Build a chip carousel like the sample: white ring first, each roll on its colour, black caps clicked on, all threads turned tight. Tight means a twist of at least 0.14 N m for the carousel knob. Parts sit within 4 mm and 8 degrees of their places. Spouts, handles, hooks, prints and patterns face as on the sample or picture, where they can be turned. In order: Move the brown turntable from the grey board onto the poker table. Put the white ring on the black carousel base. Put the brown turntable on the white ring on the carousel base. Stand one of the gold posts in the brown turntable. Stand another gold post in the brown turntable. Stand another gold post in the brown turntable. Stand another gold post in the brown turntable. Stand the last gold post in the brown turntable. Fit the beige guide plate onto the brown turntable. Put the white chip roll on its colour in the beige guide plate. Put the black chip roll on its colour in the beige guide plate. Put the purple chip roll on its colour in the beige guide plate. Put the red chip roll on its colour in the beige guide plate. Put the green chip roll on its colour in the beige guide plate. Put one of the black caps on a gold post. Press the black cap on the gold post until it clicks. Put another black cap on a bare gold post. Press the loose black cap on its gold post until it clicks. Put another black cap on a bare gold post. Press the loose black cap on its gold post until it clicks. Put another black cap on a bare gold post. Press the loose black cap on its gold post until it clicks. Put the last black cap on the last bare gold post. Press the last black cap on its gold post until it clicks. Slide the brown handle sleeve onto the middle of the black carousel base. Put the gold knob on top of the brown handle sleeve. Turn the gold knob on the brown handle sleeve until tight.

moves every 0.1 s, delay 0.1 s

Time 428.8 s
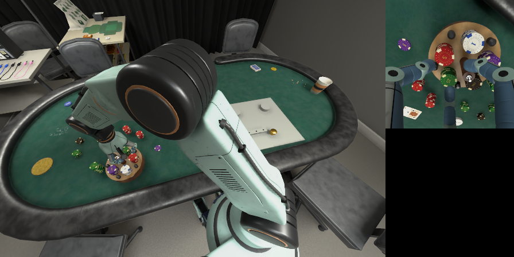C556 R428637311498600501404498474050t500467647i529516647m471517646e496527284

R554503513500502499500
R554503513500503499500
R554504514
R554504514500502499500
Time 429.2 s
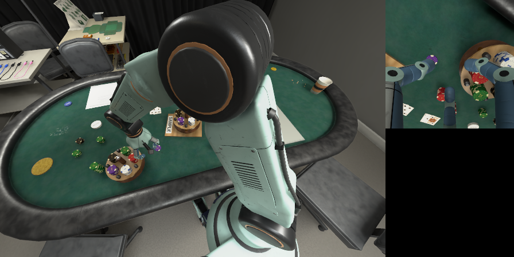C556 R452639316498600501403498477051t500467647i529516647m471517646e510519285

R554504513500503499500
R553504513
R554504514500502499500
R553504514500502499500
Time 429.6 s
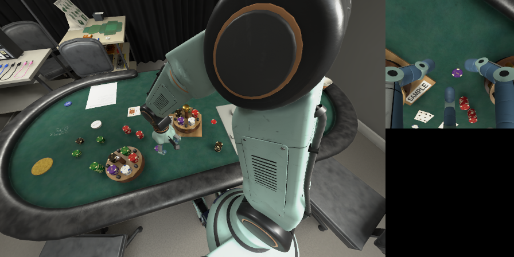C556 R475641322498600501402498480051t500467647i529516647m471517646e521515284

R554504514500502499500
R554504514500502499500
R553504513500503499500
R555504514500503499500
